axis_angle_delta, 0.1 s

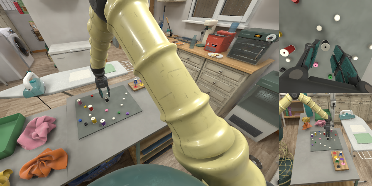R 800 1 94, 0 0 -100, -6 -100 0, 41. Base. Camera 128 -31 625, 71 -28 -65, -37 -93 0

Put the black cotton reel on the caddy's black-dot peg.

position: 0.1 0.0 -2.7; rotation: -0.26 -0.62 0.74 0.7
base: 0.0 0.0 0.0
